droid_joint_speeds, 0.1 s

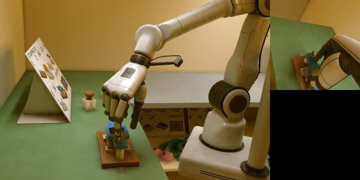R joints -36 -17 132 25 48 -78, 331 324 95, 0 0 -100, 22 98 0, 31, tips 21 32 177, 20 106 178, 9 62 106, -14 57 94, -30 55 85. Torso joints 416. Base. Camera 39 1063 467, 33 -89 -30, -93 -37 7

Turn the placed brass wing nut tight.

[-0.19, -0.20, 0.16, -0.08, -0.08, 0.27, 0.79, 0.000, 0.000, 0.000, 0.000, 0.000, 0.000, 0.000, 0.000, 0.000, 0.000, 0.000, 0.000, 0.000, 0.000, 0.000, 0.000, 0.000, 0.000, 0.00]
